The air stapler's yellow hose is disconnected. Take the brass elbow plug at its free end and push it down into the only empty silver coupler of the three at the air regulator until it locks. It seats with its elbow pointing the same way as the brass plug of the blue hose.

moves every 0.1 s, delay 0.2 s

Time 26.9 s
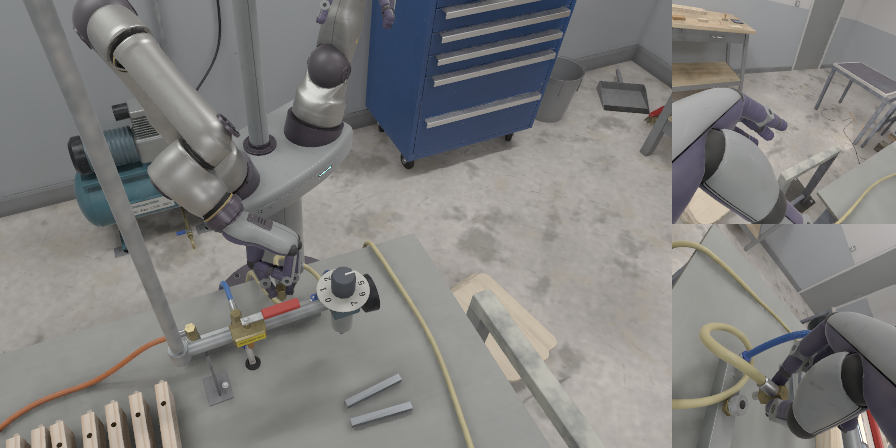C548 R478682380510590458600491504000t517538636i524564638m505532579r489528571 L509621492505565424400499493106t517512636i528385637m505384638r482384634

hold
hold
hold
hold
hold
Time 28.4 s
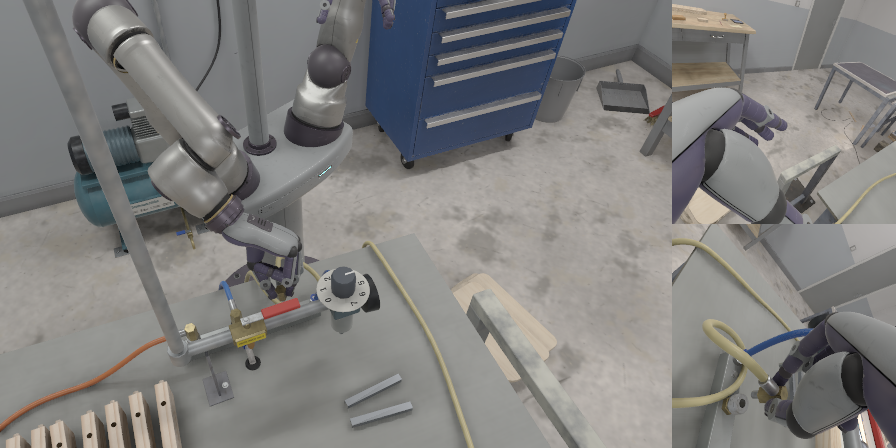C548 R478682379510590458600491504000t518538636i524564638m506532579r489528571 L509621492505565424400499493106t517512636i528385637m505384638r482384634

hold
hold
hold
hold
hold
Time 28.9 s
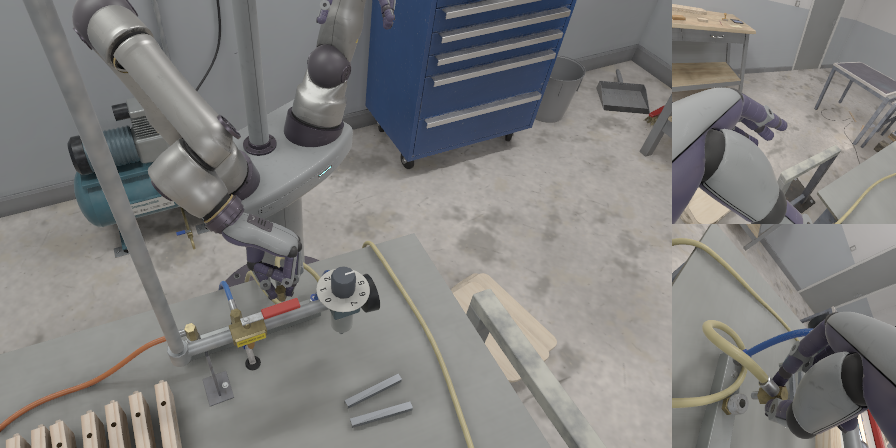C548 R478682379510590458600491504000t518539636i524564638m506532579r489528571 L509621492505565424400499493106t517512636i528385637m505384638r482384634

hold
hold
hold
hold
Rt501523491
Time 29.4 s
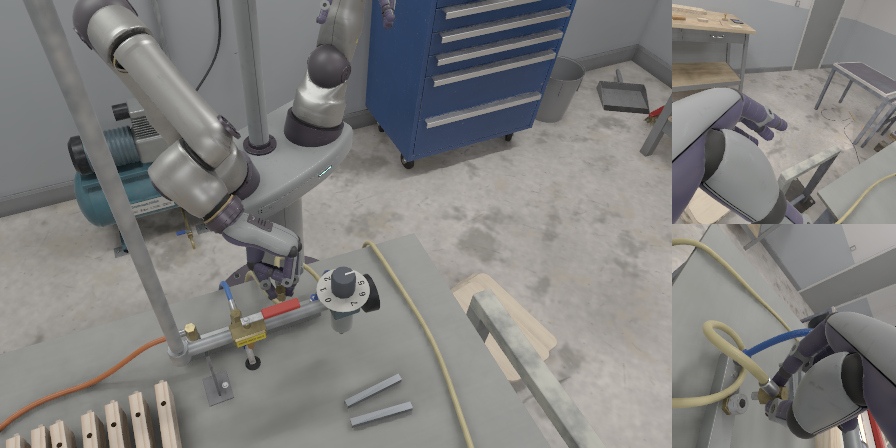C548 R478682379510590458600491504000t518539636i524564638m506532579r489528571 L509621492505565424400499493106t517512636i528385637m506384638r482384634

hold
hold
R499502500499498501500
R499504499498495502500
R500505499497493502500
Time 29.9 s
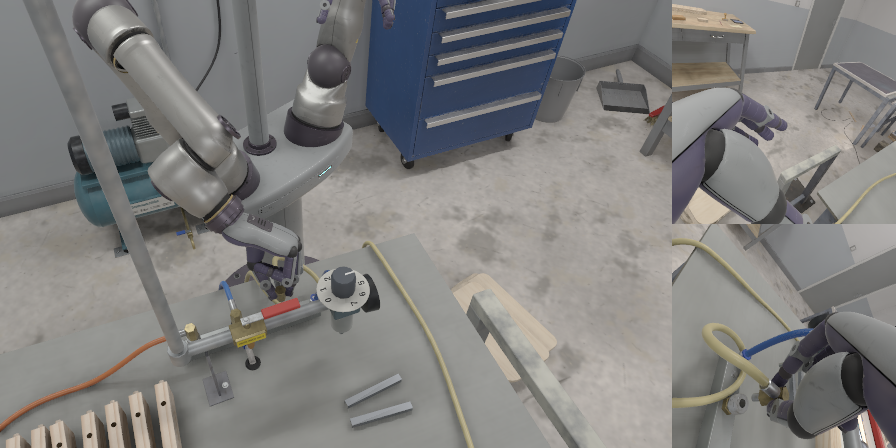C548 R478682379510590458600491504000t516539636i523563638m505532579r489528571 L509621492505565424400499493106t517512636i528385637m506384638r482384634

R500506499497493502500
R499506499497493502500
R499505499497492501500
R499505499498494501500t505523492
R500506499499497501500
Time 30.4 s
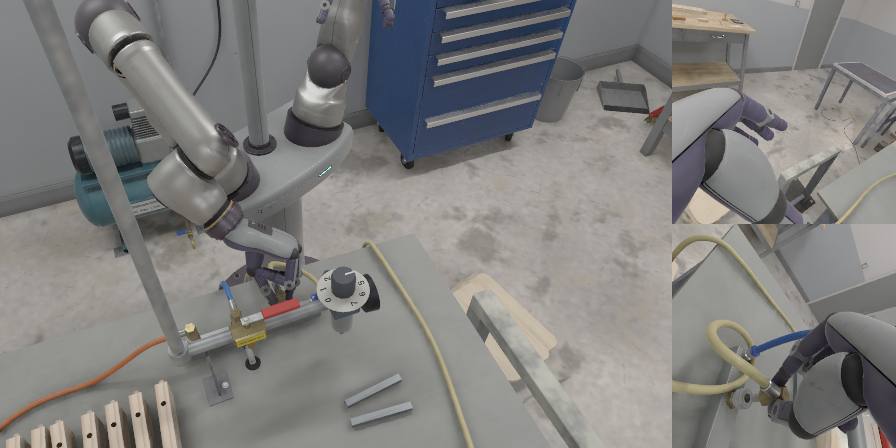C548 R478685379512588455599495516000t515539636i524564638m505532579r489528571 L509621492505565424400499493106t517512636i528385637m506384638r482384634

R500506500
R499506501
R499505501
R500505500t505524491
R500505499
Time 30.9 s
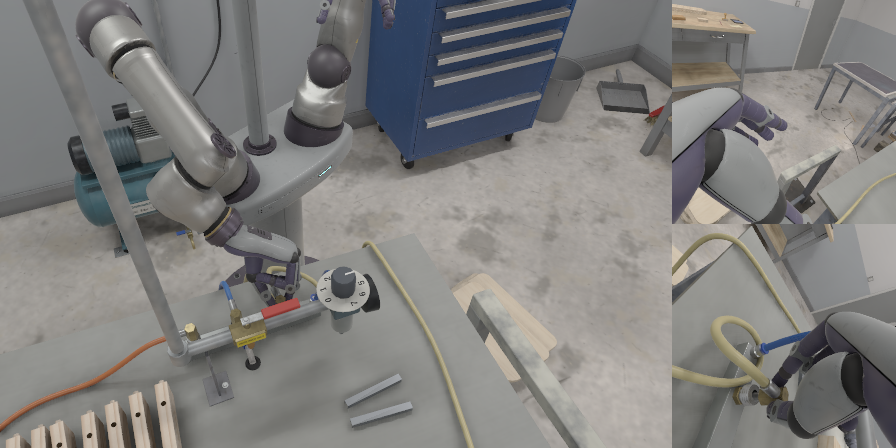C548 R477688379513587453598496522000t515538637i524563638m506532579r489528571 L509621492505565424400499493106t517512636i528385637m505384638r482384634

R500504500
R500500500
hold
hold
hold
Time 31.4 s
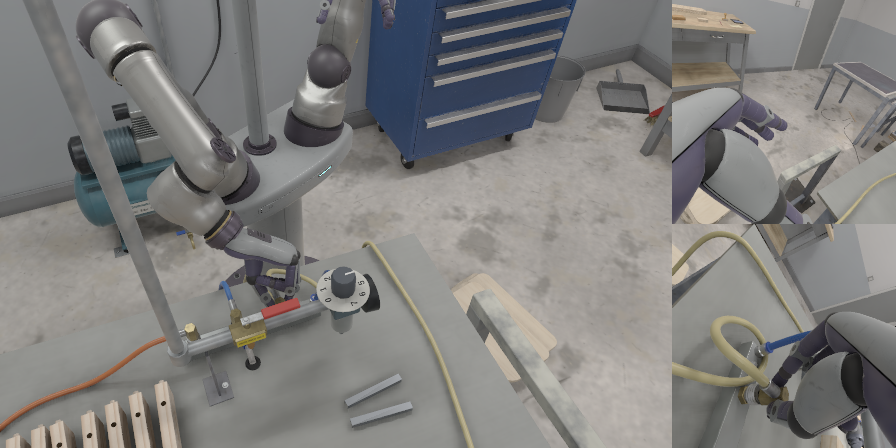C548 R477689379514587453598496522000t516538637i524563638m505532579r489528571 L509621492505565424400499493106t517512636i528385637m505384638r482384634

hold
hold
hold
hold
hold
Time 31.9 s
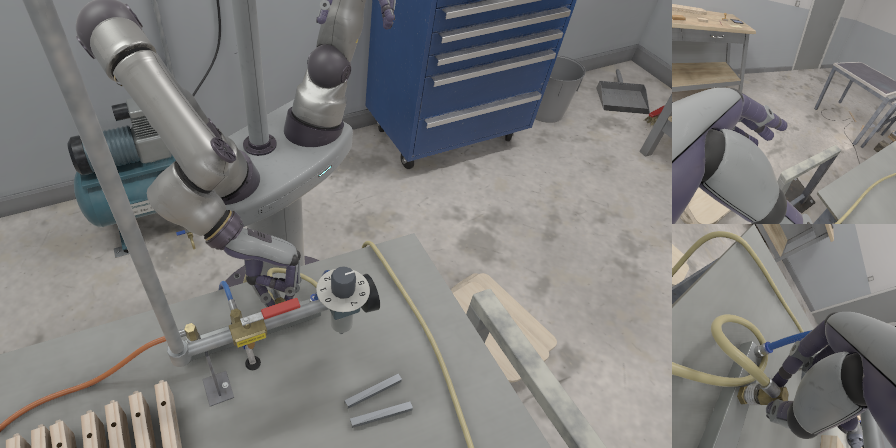C548 R477689378513587453598496522000t516538637i524563638m506532579r489528571 L509621492505565424400499493106t517512636i528385637m505384638r482384634

R501501502497501498500t506529488i498473486
R501502503494501496500t506532486i498470484
R500504502495501497500t506533485
R500506500i498469483
R500508500
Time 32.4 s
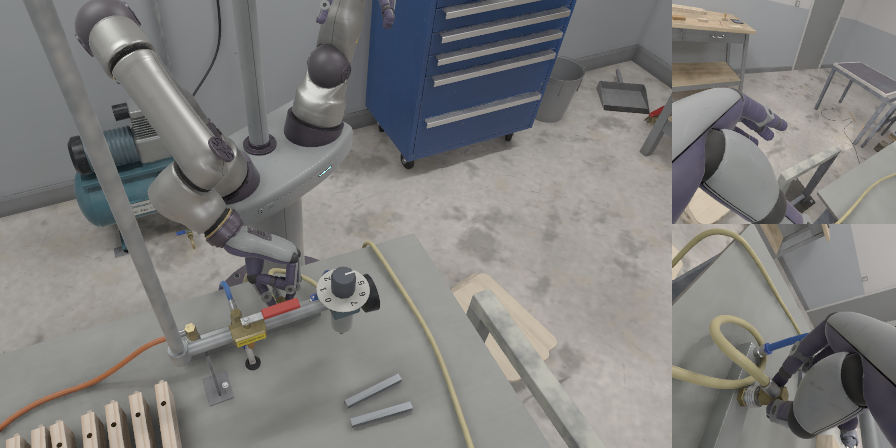C548 R478689379516585450598494521000t516538637i523563638m505532579r489528571 L509621492505565424400499493106t517512636i528385637m505384638r482384634

R500510500
R500512500
R500514500t507531486
R500513499
hold
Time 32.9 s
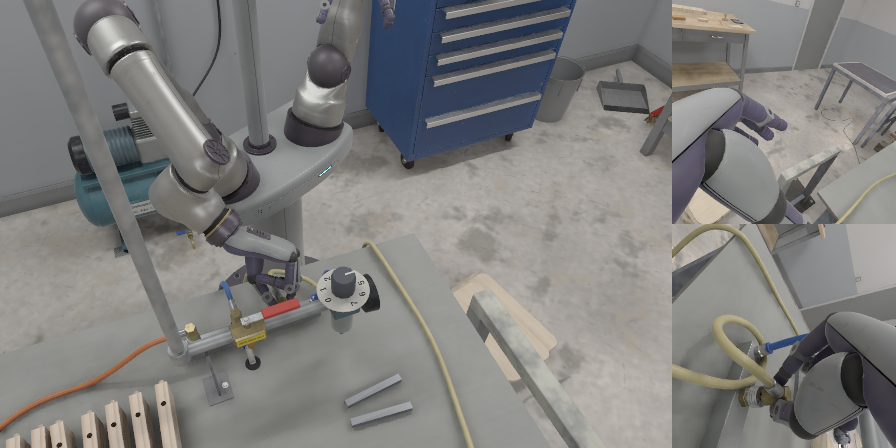C548 R478690379517583447598493520000t512540636i524563638m505532579r489528571 L509621492505565424400499493106t517512636i528385637m506384638r482384634

R500504500
R500500500
R500497500
R500495499
R500494499
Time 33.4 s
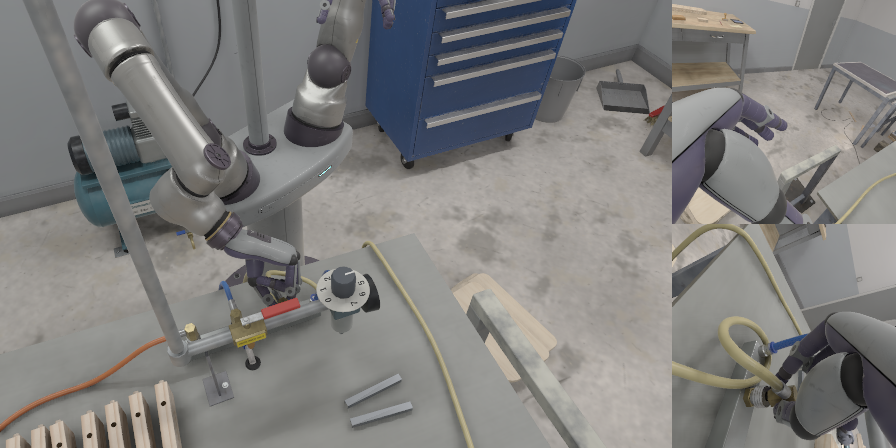C548 R478691379516584448598493520000t509540635i523563637m506532579r489528571 L509621492505565424400499493106t517512636i528385637m506384638r482384634

R500494500
hold
hold
hold
hold
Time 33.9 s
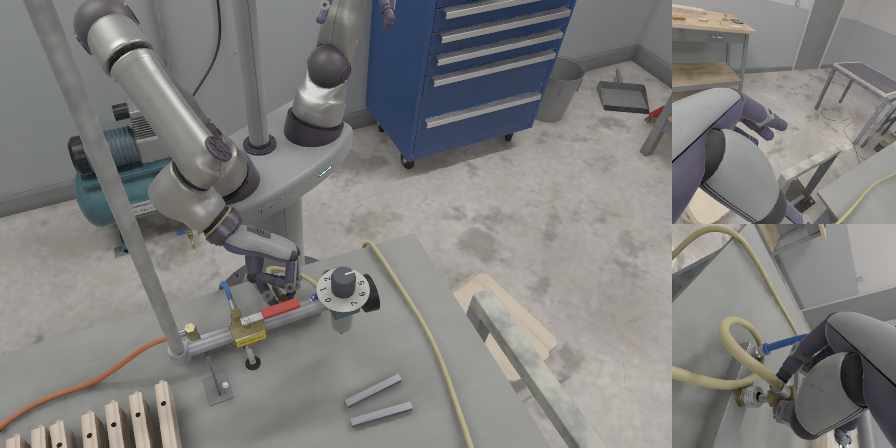C548 R478689379516584448598493520000t510540635i523563637m505532579r489528571 L509621492505565424400499493106t517512636i528385637m506384638r482384634

hold
hold
hold
R500497500
R500494500t509525490i498475487
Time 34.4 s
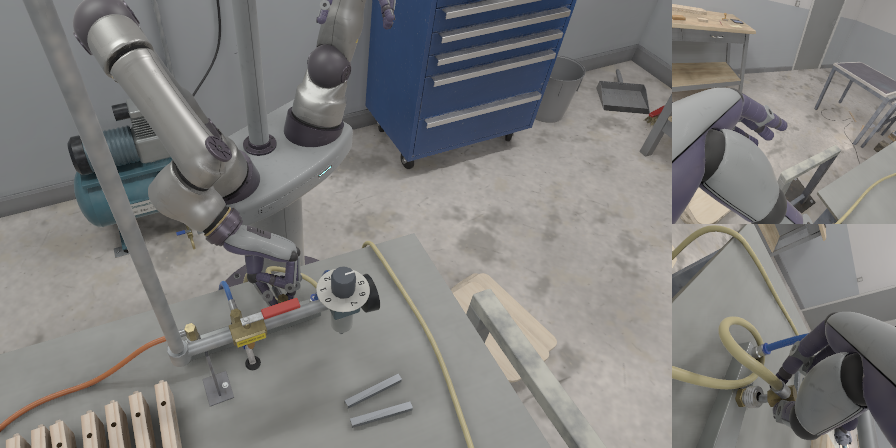C548 R478689379516584448598494520000t510540635i523562637m506532579r489528571 L509621492505565424400499493106t517512636i528385637m506384638r482384634

R500493500t509522492i498478490
R500493500t508519494i498481492
R500494500t508517495i499483493
R500496500t507516495i499483493
R500498500t506516495i499484494
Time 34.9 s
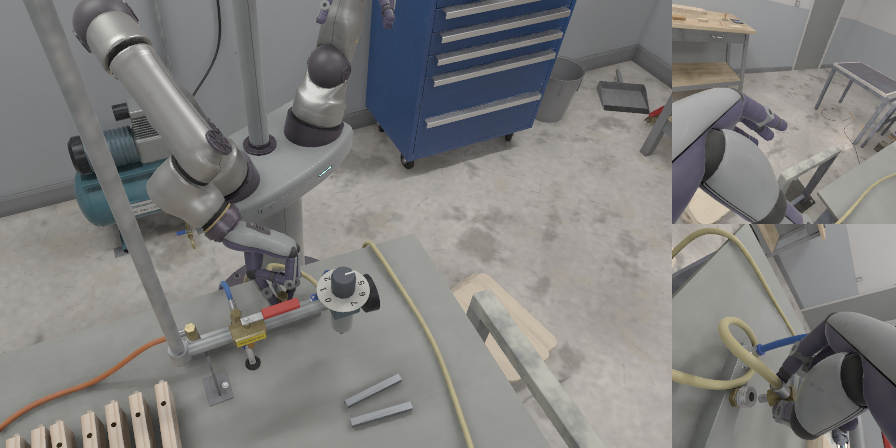C548 R478686379516584448598494520000t511539636i524563638m505532579r489528571 L509621492505565424400499493106t517512636i528385637m505384638r482384634

Rt504516495i499485494
Rt503515495i499485494
Ri499486494
hold
hold
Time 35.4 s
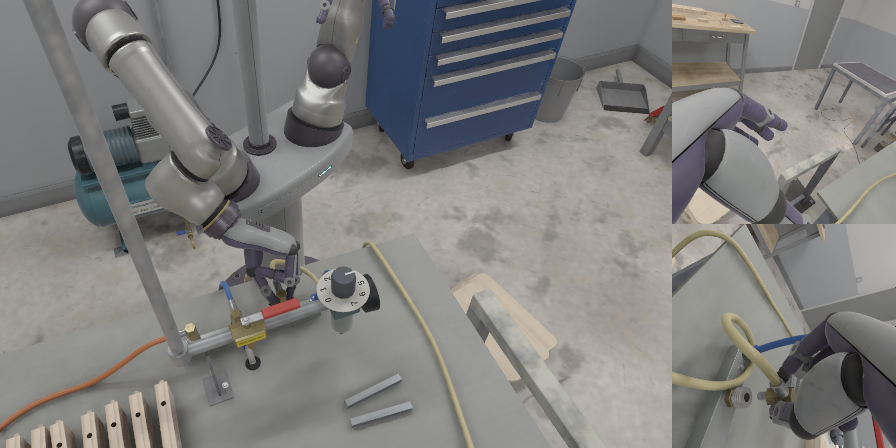C548 R478685379516584448598494520000t513538636i524564638m506532579r489528571 L509621492505565424400499493106t517512636i528385637m505384638r482384634

Rt503514496i499486495
hold
Rt502514496
hold
Ri499487495
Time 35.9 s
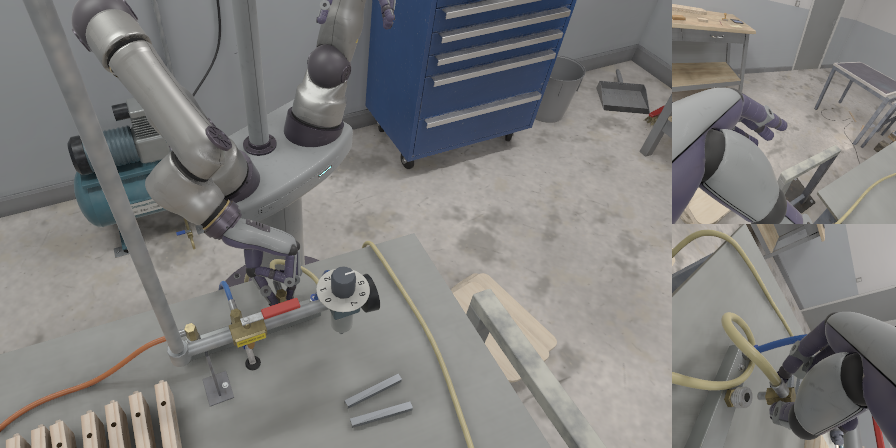C548 R478685379516584448598494520000t512538636i524564638m506532579r489528571 L509621492505565424400499493106t517512636i528385637m505384638r482384634

hold
hold
hold
hold
Rt501514496
hold
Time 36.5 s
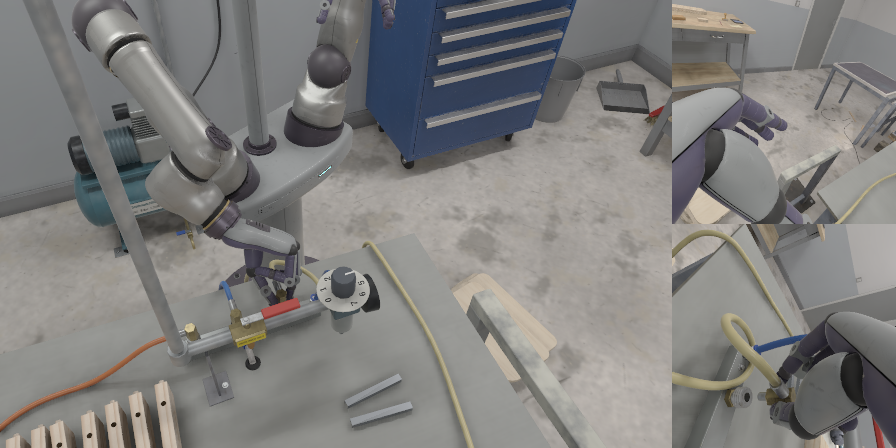C548 R478685379516584448598494520000t512538636i524564638m506532579r489528571 L509621492505565424400499493106t517512636i528385637m506384638r482384634

hold
hold
hold
hold
hold
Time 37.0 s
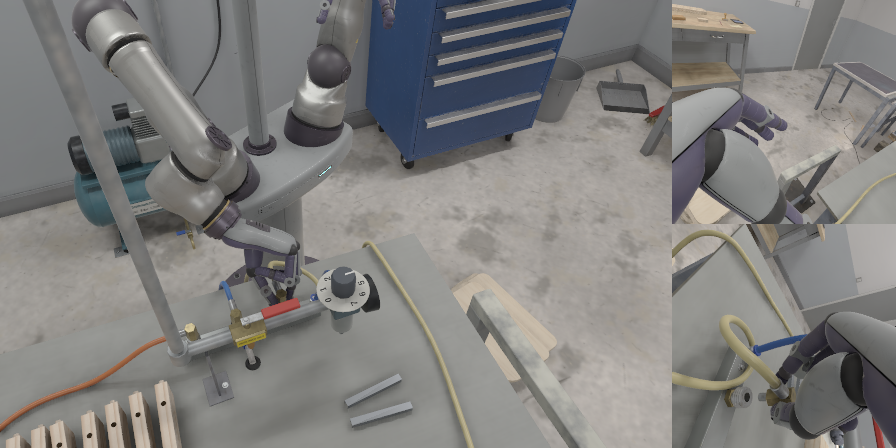C548 R478685379516584448598494520000t511538636i524564638m505532579r489528571 L509621492505565424400499493106t517512636i528385637m505384638r482384634

hold
hold
hold
hold
hold
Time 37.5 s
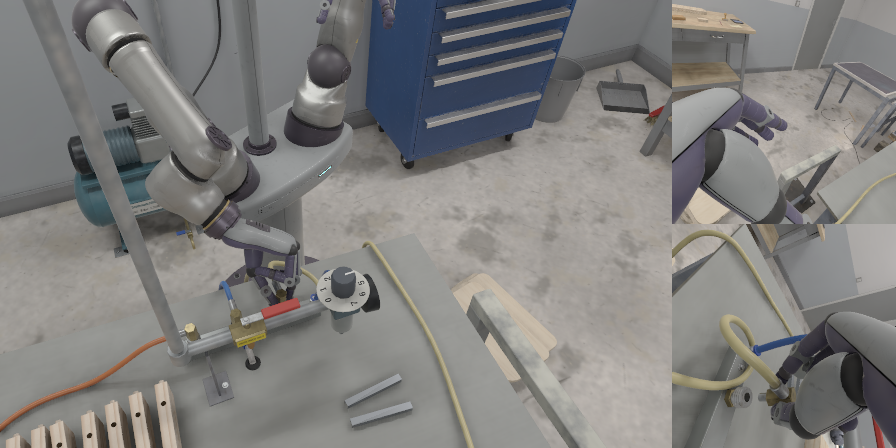C548 R478685379516584448598494520000t511538636i524564638m505532579r489528571 L509621492505565424400499493106t517512636i528385637m505384638r482384634

hold
Rt501514495i499488495
hold
hold
hold
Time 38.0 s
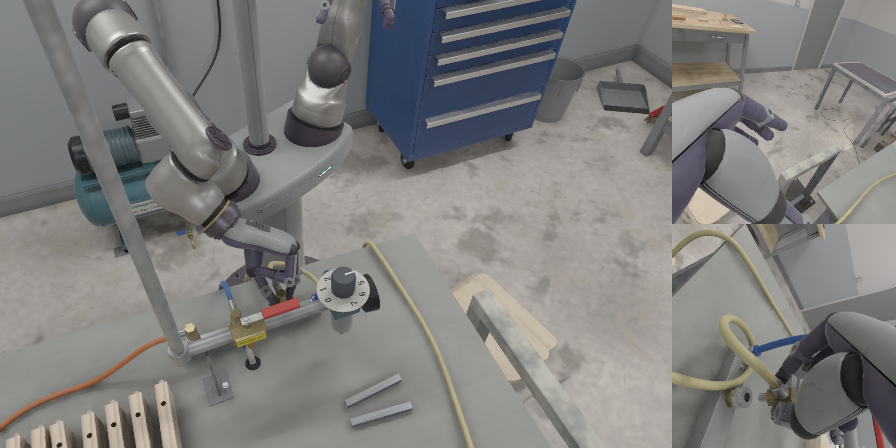C548 R478685379516584448598494520000t511538636i524563638m506532579r489528571 L509621492505565424400499493106t517512636i528385637m505384638r482384634

hold
hold
hold
R500497502499503497500
R499495505497508494500
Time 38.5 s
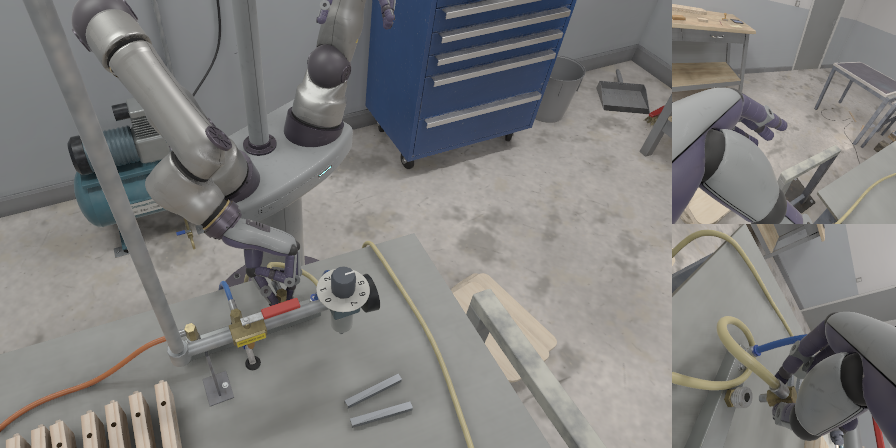C548 R478685379516584448598494520000t510539636i524563637m505532579r489528571 L509621492505565424400499493106t517512636i528385637m505384638r482384634

R498496508494512493500
R499497510493514494500
R500498512493515495500
R501501512492515496500
R502506513493516496500
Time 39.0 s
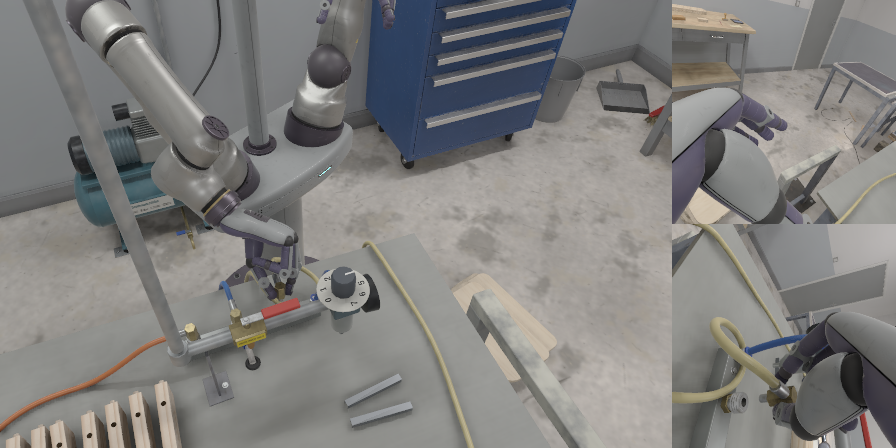C548 R477683382515578439599485504000t509539635i524563637m505532579r489528571 L509621492505565424400499493106t517512636i528385637m506384638r482384634

R502510514496516496500
R503513514499517497500
R505514512501518499500
R506514511503518501500
R507512511504517502500
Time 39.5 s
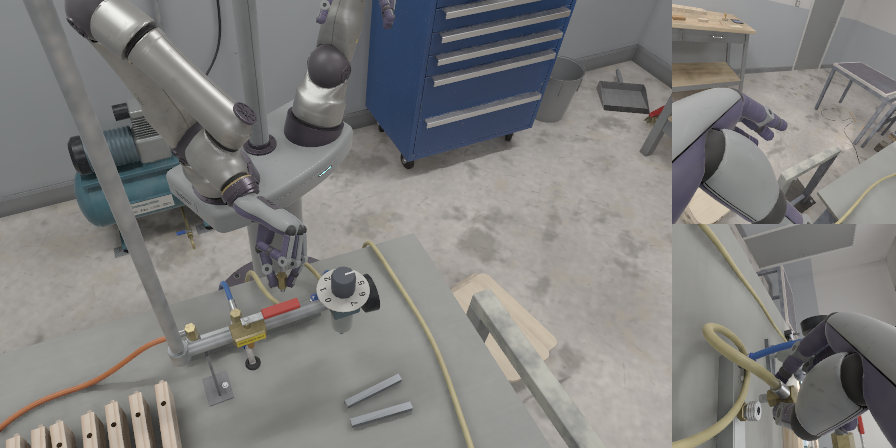C548 R478686389501572431594476476000t509539635i524563637m505532579r489528571 L509621492505565424400499493106t517512636i528385637m506384638r482384634

R508511510505517503500
R508510508505517503500
R508510507504517503500
R508509506504517502500
R508509505503518502500
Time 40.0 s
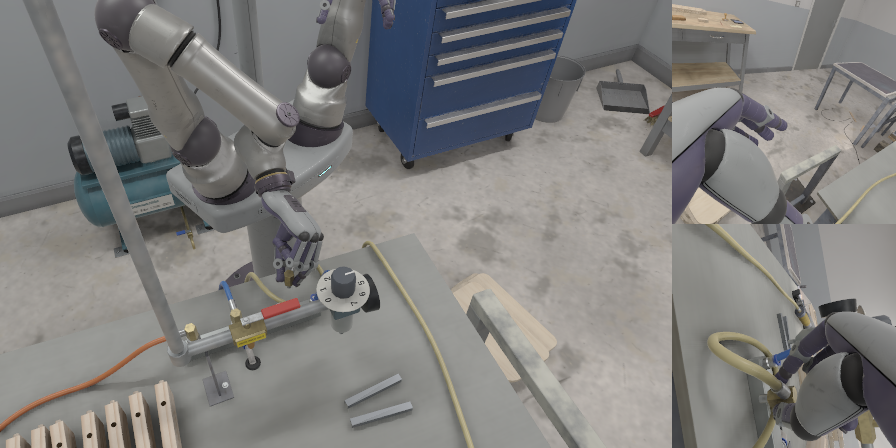C548 R481693395477577440581482444000t509539635i523563637m505532579r489528571 L509621492505565424400499493106t517512636i528385637m505384638r482384634

R507509505503518503500
R507509506502517503500
R507508505501516502500
R506507504501513502500
R504505503501510502500
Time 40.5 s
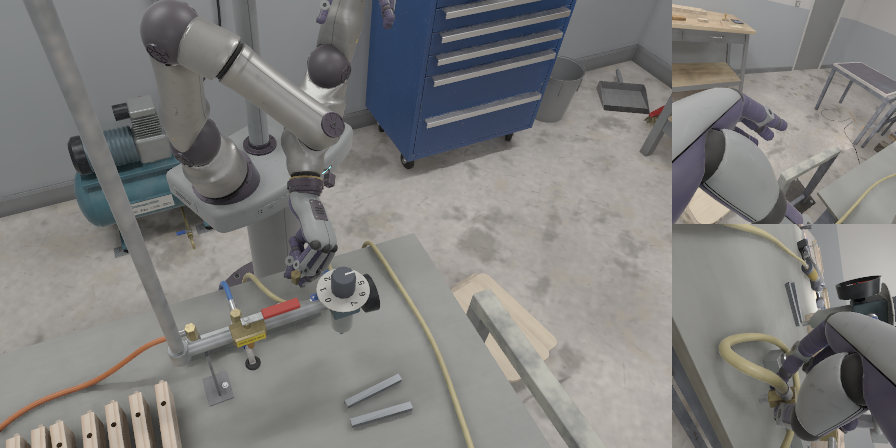C548 R484698399456579457559488420000t508539635i523562637m506532579r489528571 L509621492505565424400499493106t517512636i528385637m506384638r482384634

R503503501501506501500t504514496i499489496
hold
hold
hold
hold
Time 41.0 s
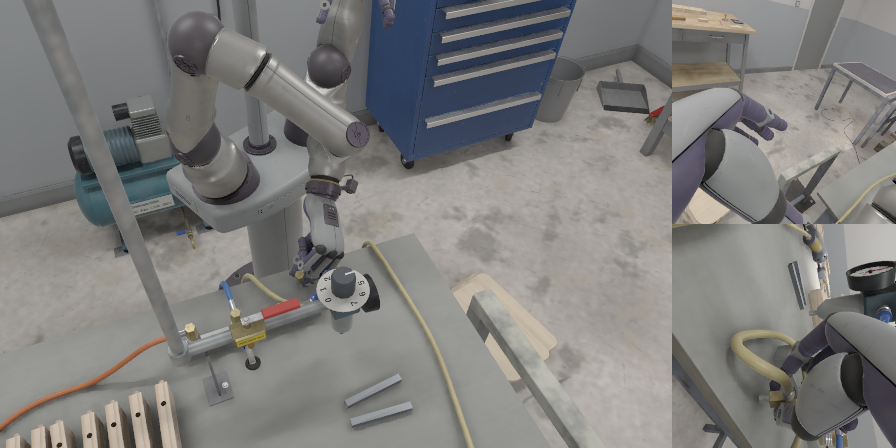C548 R486700401448579466545491411000t508539635i523562637m505532579r489528571 L509621492505565424400499493106t517512636i528385637m505384638r482384634

hold
hold
hold
hold
Rt505515496
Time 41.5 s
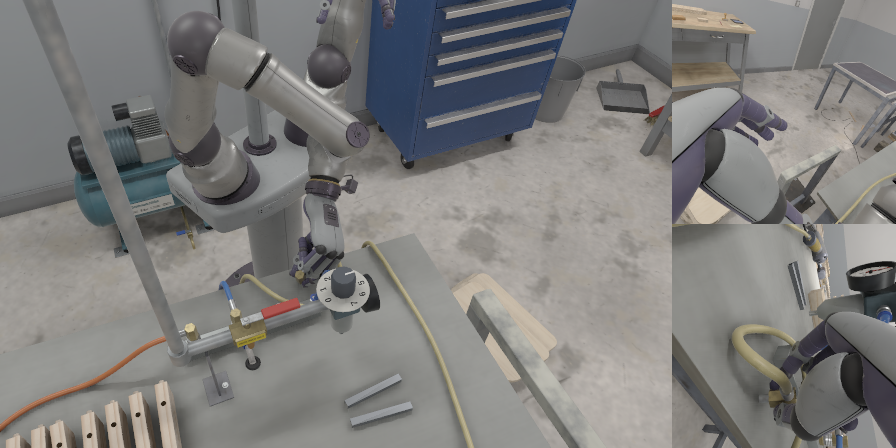C548 R486701401449579466545491411000t508539635i523562637m505532579r489528571 L509621492505565424400499493106t517512636i528385637m506384638r482384634

hold
hold
hold
hold
R496501499498501501500
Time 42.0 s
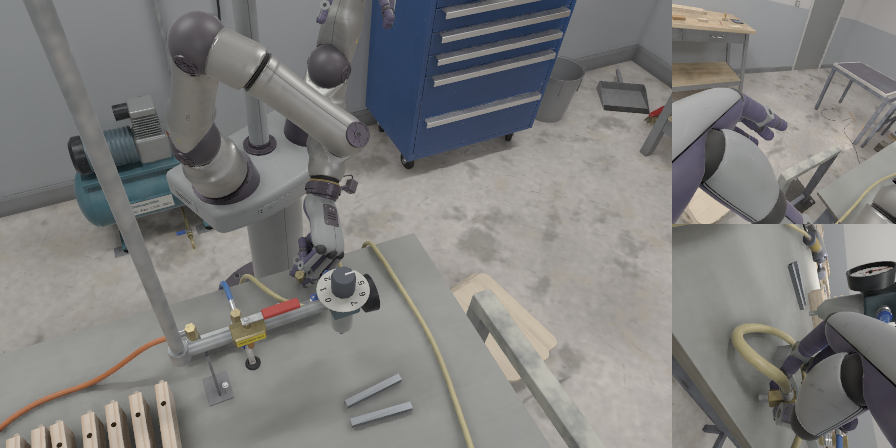C548 R486700401449579466545491411000t509538636i523562637m506532579r489528571 L509621492505565424400499493106t517512636i528385637m505384638r482384634

R493502498495503501500
R492503498494503502500
R492502497494503502500
R492502497494504501500
R492503497494504502500
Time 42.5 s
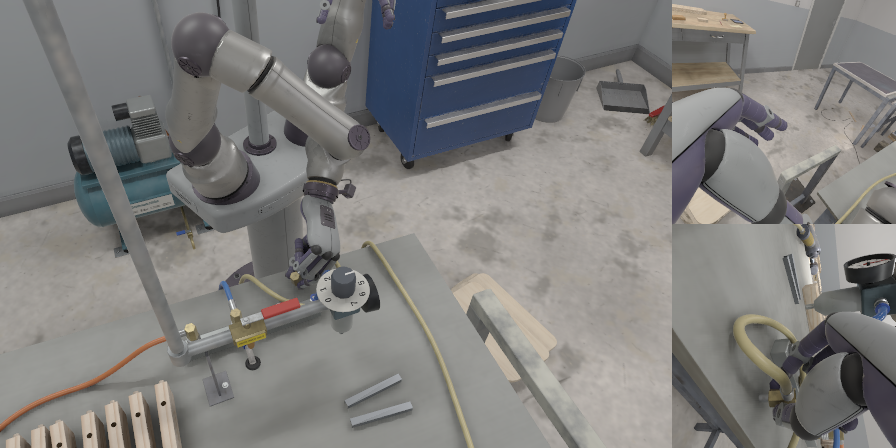C548 R483701400446576463543486411000t509538636i523562637m506532579r489528571 L509621492505565424400499493106t517512636i528385637m505384638r482384634

R493502497494503502500
R494502498495502501500
R496501499497501501500
hold
hold
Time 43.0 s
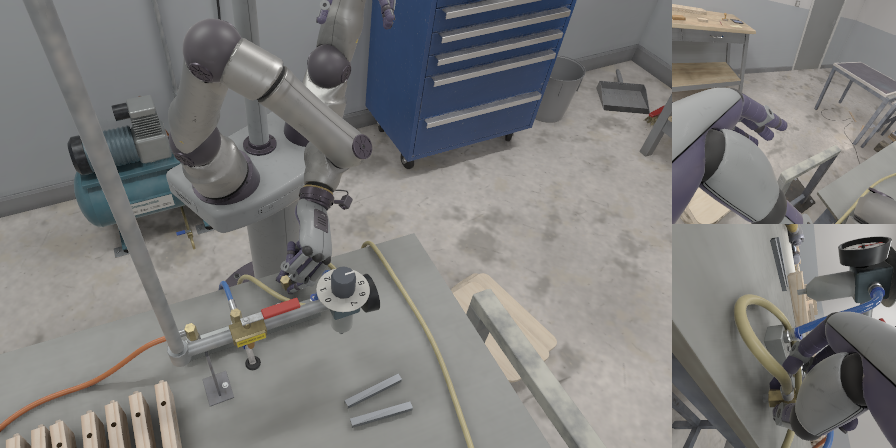C548 R479702398443571458538477410000t509538636i523562637m505532579r489528571 L509621492505565424400499493106t517512636i528385637m506384638r482384634

hold
R500501500499501501500
R501503501496502504500
R501503501495501505500
R500503500
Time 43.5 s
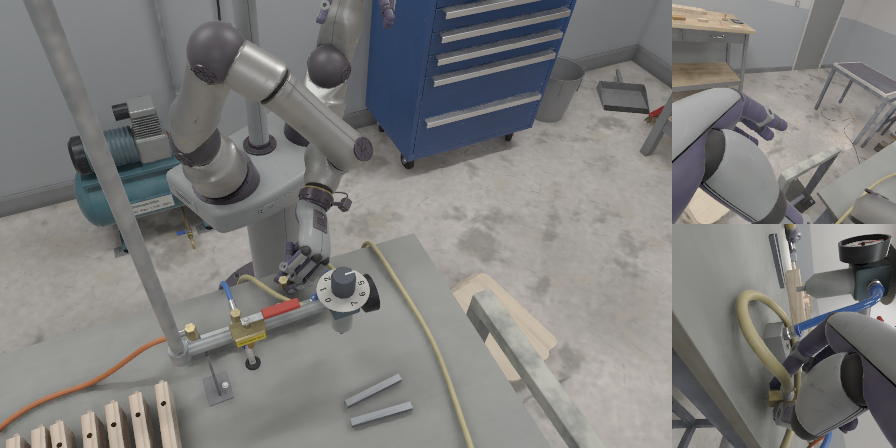C548 R478702398442569458537476410000t509538636i523562637m506532579r489528571 L509621492505565424400499493106t517512636i528385637m506384638r482384634

R499503500
R500503500
R500500500
hold
hold
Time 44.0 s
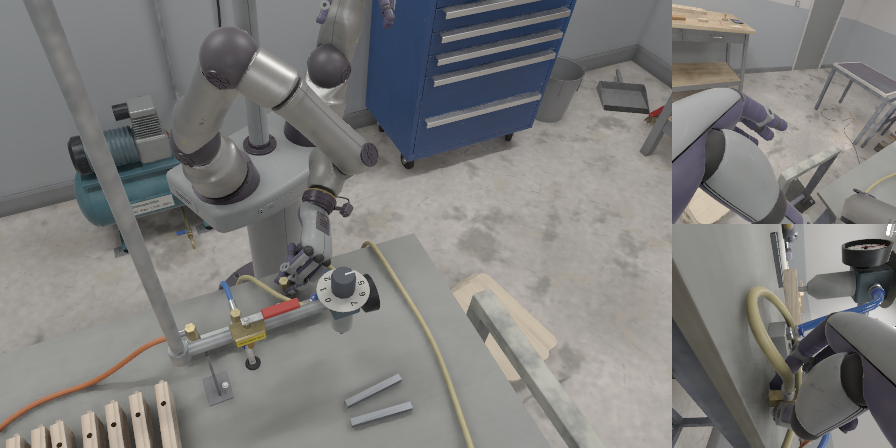C548 R479703398438565455537473411000t509538636i523562637m506532579r489528571 L509621492505565424400499493106t517512636i528385637m506384638r482384634

hold
hold
hold
hold
hold
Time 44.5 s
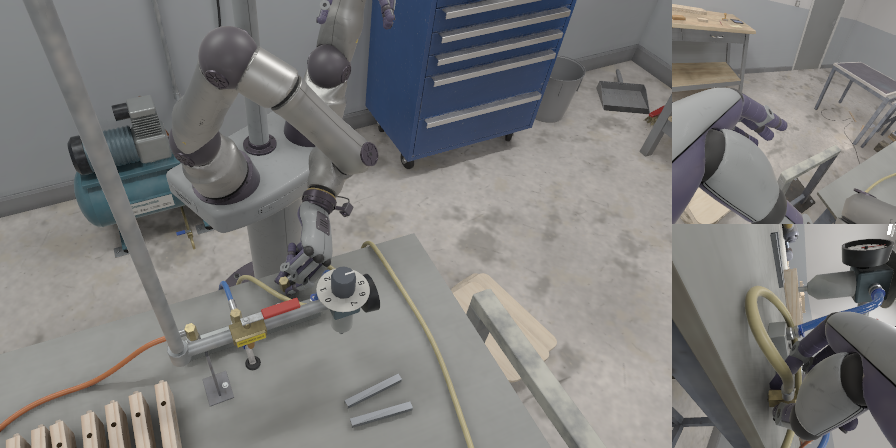C548 R479703398439565455537474411000t509538636i523562637m505532579r489528571 L509621492505565424400499493106t517512636i528385637m505384638r482384634

hold
Rt503510497i500493498
Rt501502500i500499500
Rt500499500i500501500
Rt499499500i500501500
Rt499499499i500501499
Rt499499499i500501499
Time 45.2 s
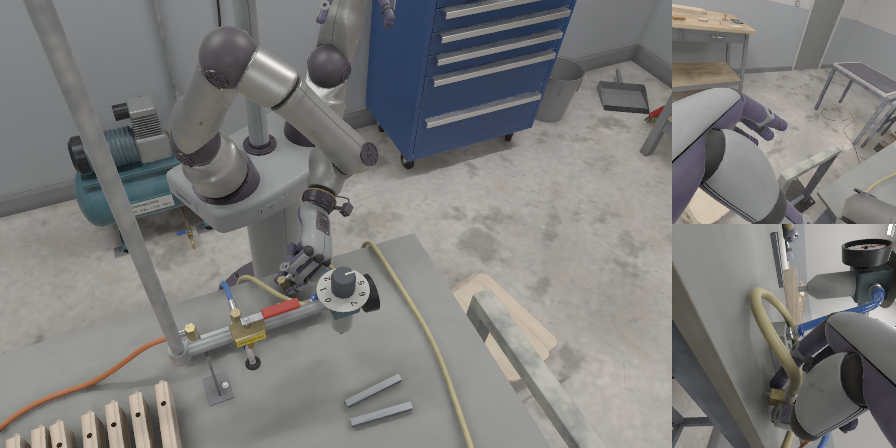C548 R479703398439565455537474411000t510535636i524565638m506532579r489528571 L509621492505565424400499493106t517512636i528385637m506384638r482384634

hold
Rt502499500i500501500m500501504r500500505
Rt503499501i500501501m500502506r500501508
Rt505499501i500502501m500502510r500501510
Rt504500501m500503510r500502510
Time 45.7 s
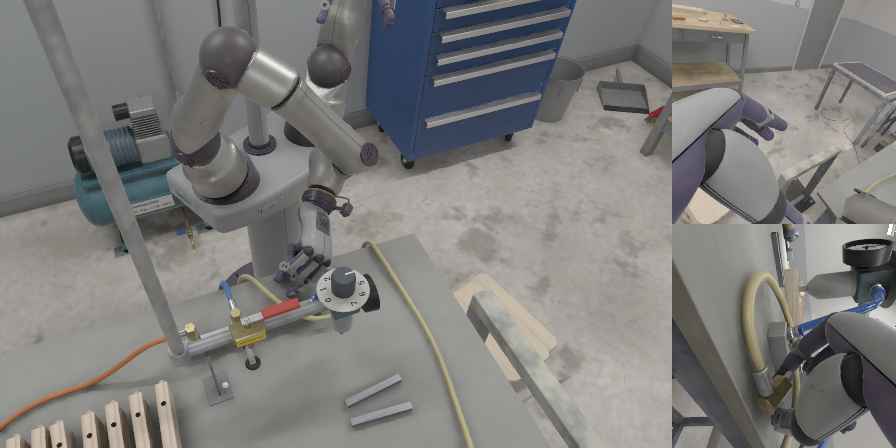C548 R479703398438565455537474411000t510534636i524566637m505533581r489528573 L509621492505565424400499493106t517512636i528385637m505384638r482384634

Rt504500500m500502509r500502508
Rt505500500i500501500m500501507
Rt505500500m500500505
Rt505500501
Rt506500501
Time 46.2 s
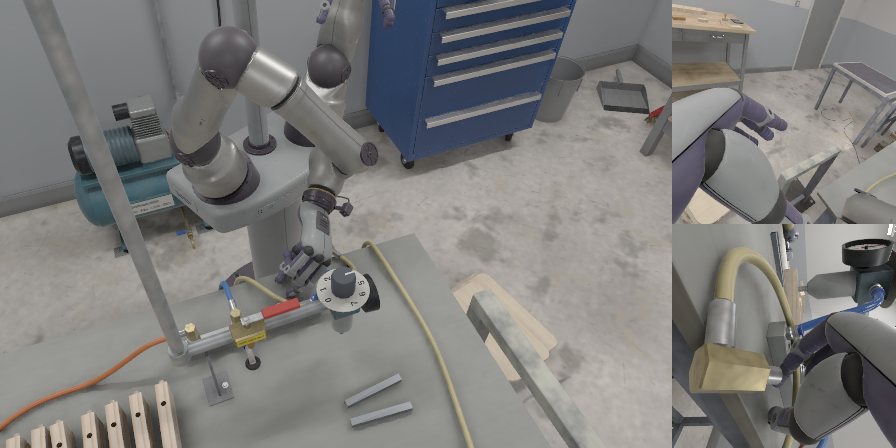C548 R478703398438565455537474411002t513533636i524568638m506535595r489530586 L509621492505565424400499493106t517512636i528385637m505384638r482384634

hold
Rt507500500
hold
Rt507500500
hold
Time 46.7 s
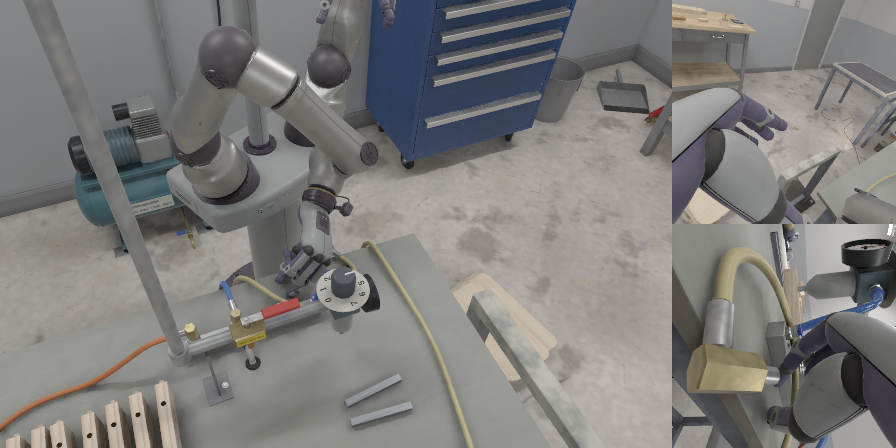C548 R478703398438565455537474411002t514533637i524569638m505535596r489530586 L509621492505565424400499493106t517512636i528385637m505384638r482384634

Rt507500500
Rt508500501
hold
hold
Rt508499500
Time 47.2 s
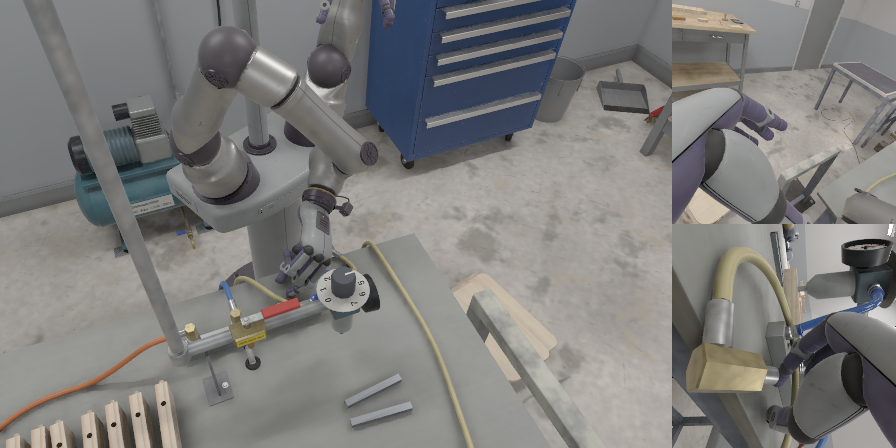C548 R478703398438565455537474411002t514534637i524569638m506535596r489530586 L509621492505565424400499493106t517512636i528385637m505384638r482384634

hold
Rt509499500
hold
Lm500501500
Lm500514501r501508501
Rt509499501 Lm500547492r503536500
Lm500561479r506565483
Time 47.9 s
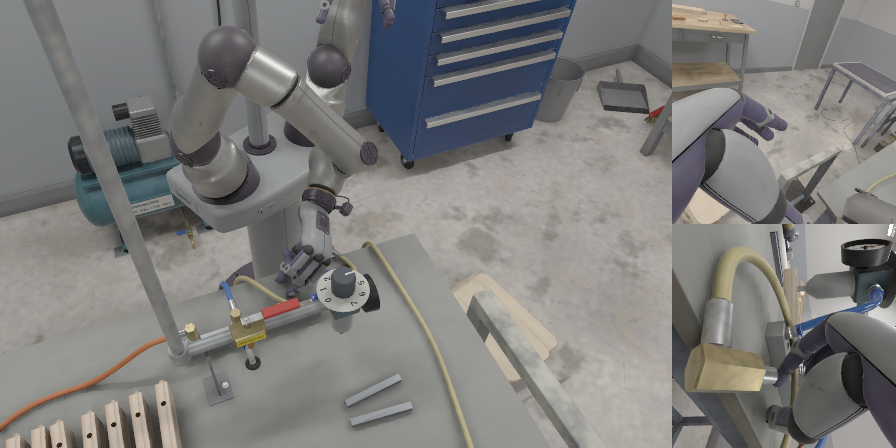C548 R478702398438564455537474411002t515533636i524569638m505535597r489530586 L509621492505565424400499493106t517512636i528385637m506385638r482384634

Li500501500m500556464r505567465
Lm500531473r503545458
Rt510499500 Lm500512485r501517477
Lm500505492r500506490
Lr500503493
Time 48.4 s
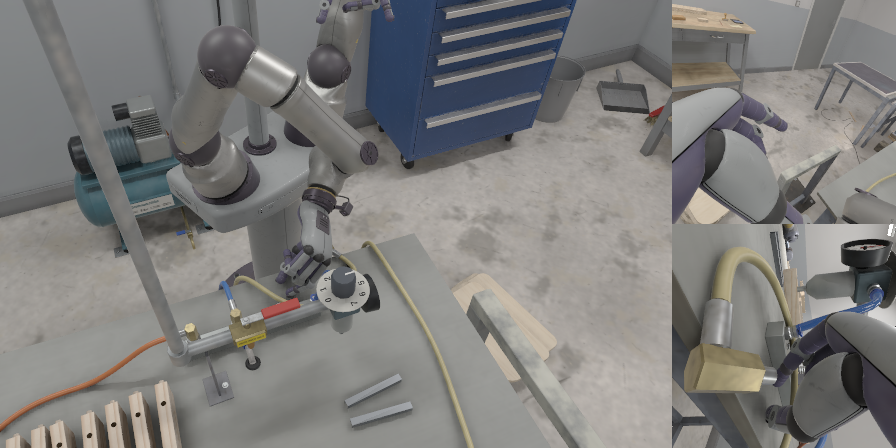C548 R478702398438564455537474411002t515534637i524569638m506535597r489530586 L509621492505565424400499493073t517512636i528386637m505460605r489466597

R498497500499498501500t510496500i500502500r500500501 Lt500495501i499509501r500502494
R495488501497494502500t510496501m500501501 Lt500489501i499514501
R491478500494489504500t507496501r500500501 Lt500487501i499514501
R489470498493486506500t497499500m500501502r500500501 Lt500488500i499511500
R489468495493486506500t493501500m500500501 Lt500489500i499511500
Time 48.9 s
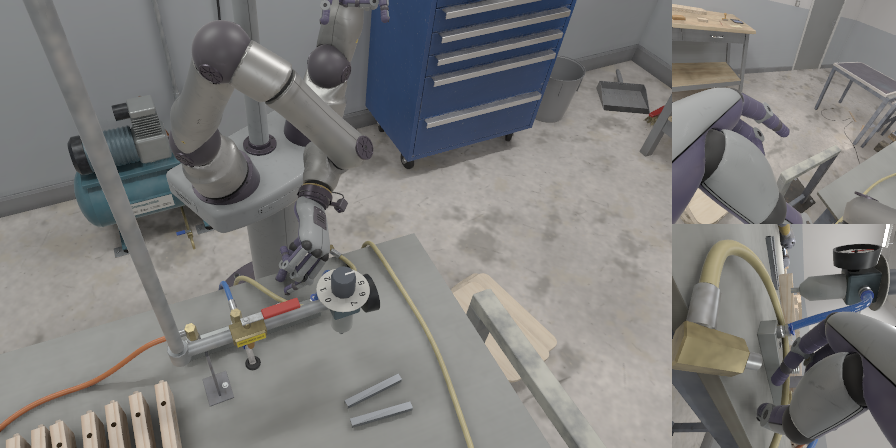C548 R477699398440561449544473414006t524530637i524570638m505536597r489530587 L509621492505565424400499493057t517504637i527397638m506463599r489469589

R490467492492485507500t493502499 Lt500489500i499510500
R491468490492485507500t496501500 L501506495499502499500t500489500i499510500
R493468487491485507500 L503518486498505497500t500490500i500504500
R494469483491486507500t499500500 L505529477497508496500t500497500i500505500
R495470482491486507500 L504536471497511495500t500498500
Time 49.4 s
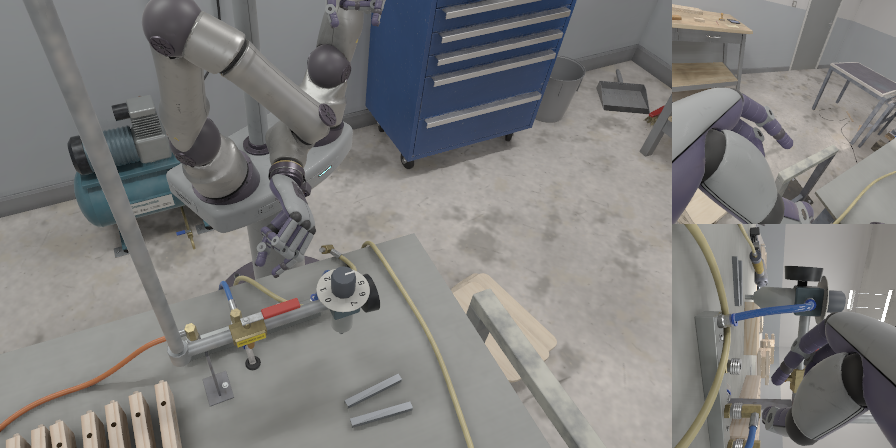C548 R472680393451545426569468435006t517531637i524571638m505536598r489530588 L509623490504564423400500495031t517486637i526414639m506463599r489469589

R496471481490486507500 L504540468497512494500t500498500
R497472480490486508500 L503542467496513493500t500493499i499508498m500501498r500501498
R499473480490486508500 L503542466496514493500t500498500i500500499m500501500r500500499
R499474480490487508500 L502541466497515494500i500498500
R499478480490487508500 L502540466497516495500m500500501r500500501
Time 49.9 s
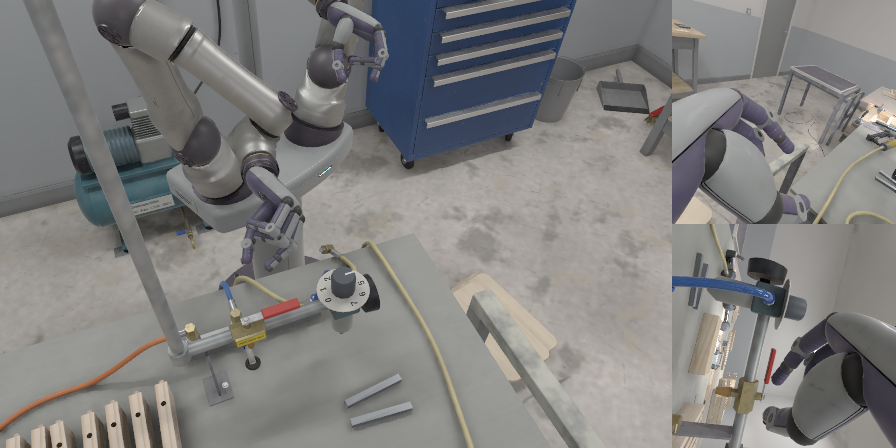C548 R470664383465526410586470459006t517531637i524571638m505536598r489530588 L511642475495560420402510514023t517481637i525419638m506463598r489469588

R499480481490487508500 L502539465498517495500r500500501
R499483482490487509500 L501536465499518496500
R498485483490488510500 L500532466499518498500
R497486484490488510500 L498528465500518500500
R497488486491488510500 L497523466501518500500
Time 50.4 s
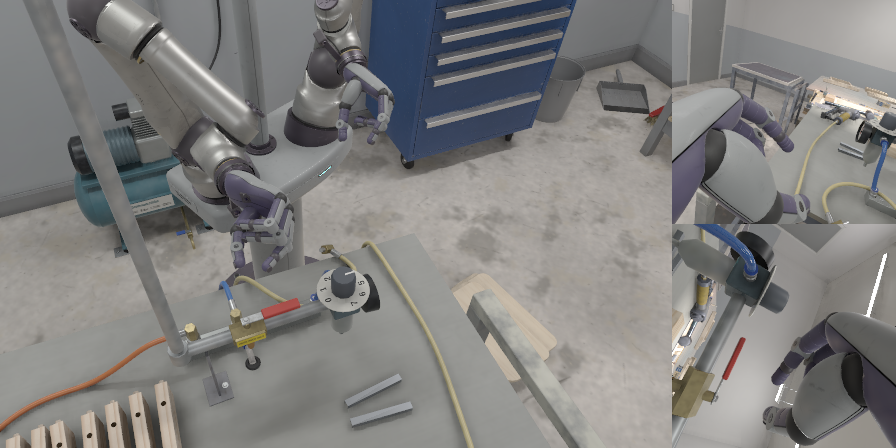C548 R471650371488501401598482488006t517531637i524571638m505536598r489530588 L511665454473558423414521546023t517481637i525417638m506464599r489469588

R497490489491489511500 L494517465502518501500
R497491491491489511500 L492512465503517503500
R496492492491489511500 L492510464507515504500
R495493494491489511500 L494508464512512505500
R495494497491489511500 L496504467515508504500
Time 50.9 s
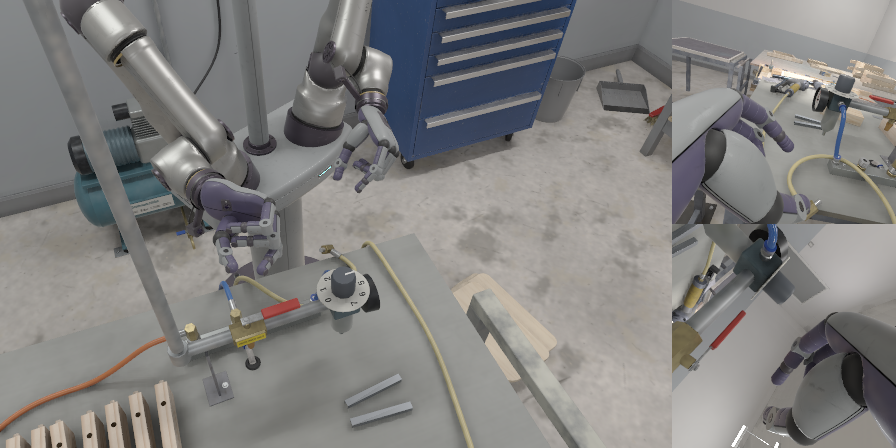C548 R470644365509484402600500509006t517531637i524571638m505536598r489530588 L508675437450560438432517571024t517481637i525417638m506464599r489469588

R494494498491488512500 L495500472516505503500
R493494500491489512500 L492497478517505502500
R492495501491489512500 L491497482518504501500
R492496503491488512500 L491499485517503498500
R491496504491488512500 L492502488517501495500
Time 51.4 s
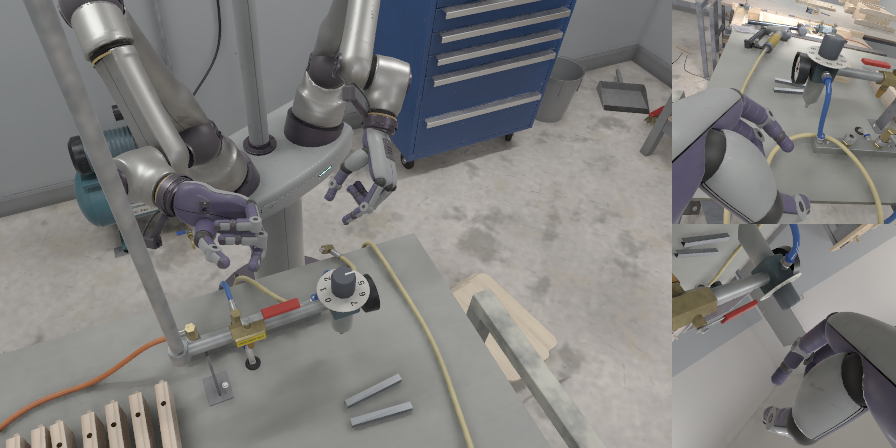C548 R467640364536472411592528528006t517531637i524571638m506536598r489530588 L503677422437571469445487582024t517481637i525417638m506464599r489469588

R491495504492489512500 L495504490516498492500
R490495504492489512500 L497506491514495489500
R490495505492489512500 L497507492512494487500
R490495506493489513500 L497507492510493486500
R490495506493488513500 L496507494510493486500
